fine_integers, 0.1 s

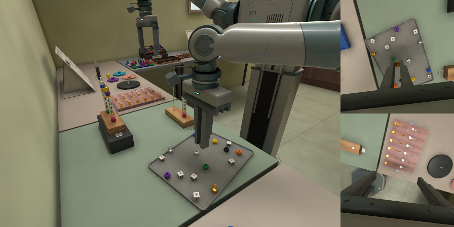R 459 -422 254, 0 0 -100, 0 -100 0, 128. L 664 147 94, 0 0 -100, -14 -99 0, 15. Base. Camera 970 408 400, -53 -70 -47, -78 62 -4
45862,-42170,25446,-31403,22,22,12800,66423,14728,9444,-31324,2213,-52,1467,0,0,0

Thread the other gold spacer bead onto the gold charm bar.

45891,-42181,25437,-31389,23,17,12800,63334,9729,12174,-31351,2214,22,1114,-2,-9,2
